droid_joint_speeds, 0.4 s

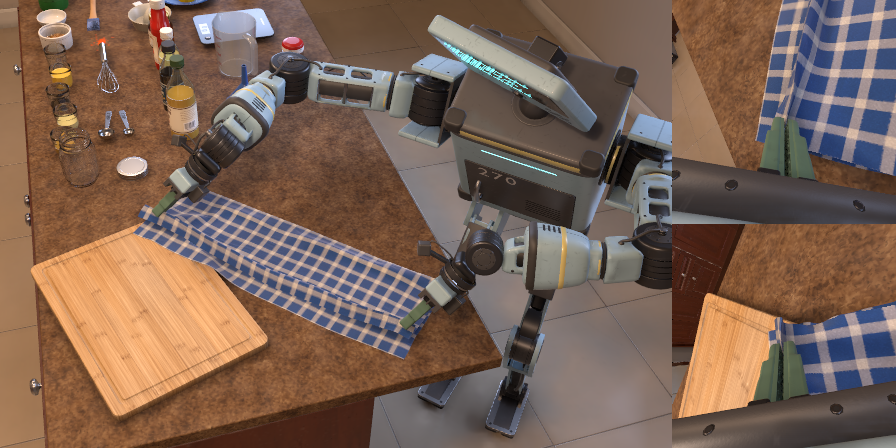R joints 136 75 -103 84 55 -68 -71, 596 -652 62, 48 -52 -71, -86 -12 -50, 3. L joints 132 18 -99 92 -102 49 -16, 604 -57 43, 44 -47 -76, -87 1 -50, 2. Torso joints 353. Camera 1617 272 1273, -66 -32 -68, -47 88 3

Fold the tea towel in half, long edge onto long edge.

[0.00, -0.01, 0.01, -0.01, 0.00, 0.00, 0.00, 0.92, 0.00, 0.00, 0.00, 0.00, 0.00, 0.00, 0.00, 0.89, 0.001]
